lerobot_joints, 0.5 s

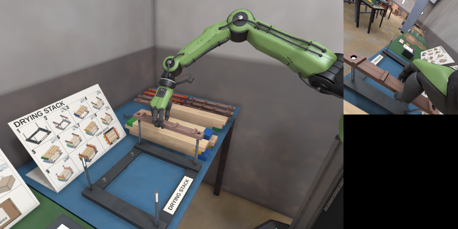R joints -45 124 76 40 97, 524 -461 176, -2 1 -100, 81 58 -1, 26, tips 15 26 124, 24 66 126, 7 67 124, -10 43 56. Torso joints 666. Base. Camera 807 172 609, -39 -78 -50, -90 44 3
{"j1.pos": -44.9, "j2.pos": 123.7, "j3.pos": 75.6, "j4.pos": 39.8, "j5.pos": 96.8, "grip.pos": 27, "thumb_x.pos": 15.3, "thumb_y.pos": 25.5, "thumb_z.pos": 124.3, "index_x.pos": 24.0, "index_y.pos": 66.4, "index_z.pos": 125.7, "middle_x.pos": 6.6, "middle_y.pos": 66.8, "middle_z.pos": 124.4, "ring_x.pos": -10.0, "ring_y.pos": 43.1, "ring_z.pos": 56.1, "t1.pos": 666.1, "forward.pos": 0.0, "left.pos": 0.0, "turn_left.pos": 0.0}

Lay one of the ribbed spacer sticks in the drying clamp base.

{"j1.pos": -44.6, "j2.pos": 123.7, "j3.pos": 75.3, "j4.pos": 40.4, "j5.pos": 96.9, "grip.pos": 12, "thumb_x.pos": 17.4, "thumb_y.pos": 45.5, "thumb_z.pos": 118.3, "index_x.pos": 22.1, "index_y.pos": 53.6, "index_z.pos": 121.8, "middle_x.pos": 6.0, "middle_y.pos": 59.2, "middle_z.pos": 121.8, "ring_x.pos": -9.9, "ring_y.pos": 43.2, "ring_z.pos": 56.1, "t1.pos": 652.6, "forward.pos": 0.1, "left.pos": 0.0, "turn_left.pos": 0.0}
